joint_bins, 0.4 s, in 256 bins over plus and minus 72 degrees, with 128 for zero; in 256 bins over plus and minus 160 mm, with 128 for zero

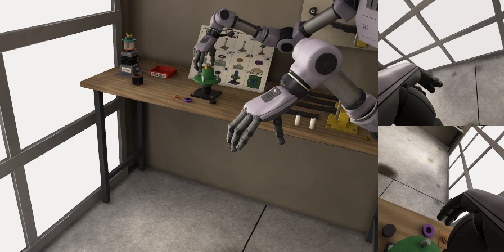R joints 31 37 78 60 -86 -46, 568 -466 154, -1 -2 -100, 74 67 -2, 85, tips 12 -12 122, 24 88 125, 5 88 125, -11 40 66, -27 38 60. L joints 33 28 98 28 -93 4, 591 421 253, 0 0 -100, -100 0 0, 96, tips 15 12 123, 26 -105 124, 5 -106 125, -16 -106 122, -40 -102 103. Torso joints 508. Base. Camera 844 1128 644, -12 -89 -44, -99 11 4

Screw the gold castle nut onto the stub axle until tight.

120 140 132 141 132 127 174 127 130 128 128 128 128 128 128 128 128 128 128 128 128 128 128 127 128 128 128 128 255 128 128 128 128 128 128 128 128 128 128 128 128 128 128 128 128 128 128 128
